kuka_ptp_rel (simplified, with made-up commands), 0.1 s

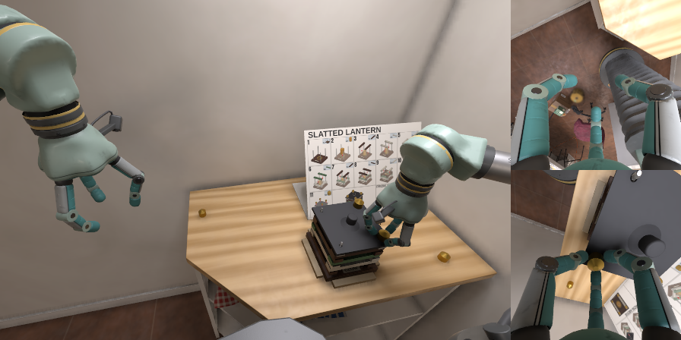R joints 33 94 -34 128 -122 106 -159, 304 -445 151, 0 0 -100, 95 -32 0, 28, tips 0 -22 146, 19 11 147, -19 11 146. L joints 113 29 -90 102 -108 118 -55, 451 108 316, 0 0 -100, 0 -100 0, 63, tips 0 40 147, 35 -20 147, -35 -20 147. Torso joints 376. Base. Camera 106 -33 604, 74 -29 -61, -36 -93 0

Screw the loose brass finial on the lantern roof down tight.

R: GRIP(18.6)
R: SET_thumb({thumb_x 0.0, thumb_y 2.7, thumb_z 0.0})
R: SET_index({index_x -3.2, index_y -2.2, index_z 0.1})
R: SET_middle({middle_x 2.3, middle_y -1.7, middle_z 0.1})
L: GRIP(63.7)
